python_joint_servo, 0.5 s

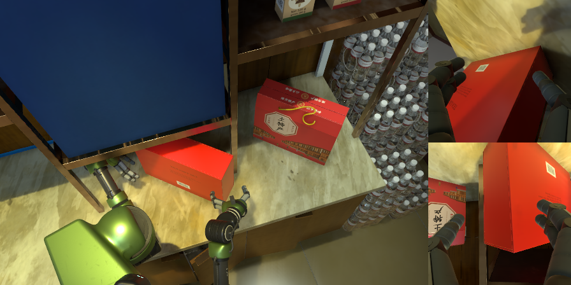R joints -59 18 104 -33 -66 -86, 449 325 230, 27 75 -60, -95 31 -3, 104, tips 0 -61 145, 12 60 147, -12 60 147. L joints 92 21 96 29 -104 -166, 179 668 140, 44 -49 -76, 19 87 -45, 98, tips 0 58 146, 12 -57 147, -12 -57 147. Torso joints 665. Camera 171 -152 1571, 22 45 -86, 85 -52 -5
right.servo_j([-1.023, 0.321, 1.810, -0.575, -1.160, -1.509])
right.gripper.move(0.104)
right.move_thumb(0.000, -0.061, 0.145)
right.move_index(0.012, 0.060, 0.147)
right.move_middle(-0.012, 0.060, 0.147)
left.servo_j([1.598, 0.365, 1.679, 0.499, -1.810, -2.893])
left.gripper.move(0.098)
left.move_thumb(0.000, 0.058, 0.146)
left.move_index(0.012, -0.057, 0.147)
left.move_middle(-0.012, -0.057, 0.147)
torso.move(0.665)

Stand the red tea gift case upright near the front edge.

right.servo_j([-1.084, 0.358, 1.743, -0.637, -1.157, -1.439])
right.move_index(0.012, 0.061, 0.147)
right.move_middle(-0.012, 0.061, 0.147)
left.servo_j([1.651, 0.440, 1.542, 0.831, -1.715, -2.897])
left.gripper.move(0.099)
left.move_thumb(0.000, 0.059, 0.146)
left.move_index(0.012, -0.057, 0.146)
left.move_middle(-0.012, -0.058, 0.147)
